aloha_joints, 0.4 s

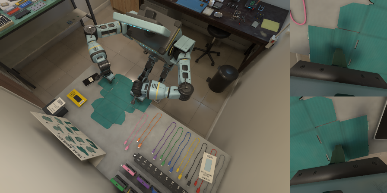R joints 132 31 -103 100 -84 79 -114, 525 -125 865, 4 1 -100, 3 -100 -1, 0. L joints 124 40 -93 105 -90 88 -112, 511 175 865, 2 0 -100, 4 -100 0, 0. Torso joints 341. Base. Camera 840 504 1883, -34 -27 -90, -61 79 -1
[2.160, 0.691, -1.620, 1.829, -1.568, 1.532, -1.959, 0.00, 2.296, 0.536, -1.798, 1.739, -1.474, 1.384, -1.994, 0.00, 0.341, 0.000, 0.000, 0.000]

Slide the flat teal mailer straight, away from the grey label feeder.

[2.152, 0.708, -1.623, 1.878, -1.567, 1.530, -1.985, 0.00, 2.299, 0.570, -1.807, 1.841, -1.459, 1.382, -1.881, 0.00, 0.341, 0.000, 0.000, 0.000]
